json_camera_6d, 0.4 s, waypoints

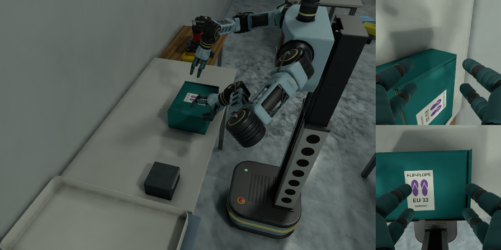R 48 -276 1334, -24 65 72, 32 -64 70, 64, tips 18 -40 131, 19 40 131, -19 41 131, -19 -41 131. L 48 -64 1213, -72 31 62, -61 -71 -36, 59, tips 19 38 131, 19 -38 131, -19 -38 131, -19 38 131. Base. Camera 1709, -1 -74 -68
{"right": {"position": [0.048, -0.276, 1.334], "rotation": [-0.916, -0.398, 0.056, 0.322, -0.643, 0.695], "gripper": 0.064, "thumb": [0.018, -0.040, 0.131], "index": [0.019, 0.040, 0.131], "middle": [-0.019, 0.041, 0.131], "ring": [-0.019, -0.041, 0.131]}, "left": {"position": [0.048, -0.064, 1.213], "rotation": [-0.330, 0.639, -0.695, -0.612, -0.705, -0.358], "gripper": 0.059, "thumb": [0.019, 0.038, 0.131], "index": [0.019, -0.038, 0.131], "middle": [-0.019, -0.038, 0.131], "ring": [-0.019, 0.038, 0.131]}, "base": [0.000, 0.000, 0.000]}

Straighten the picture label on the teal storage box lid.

{"done": true}
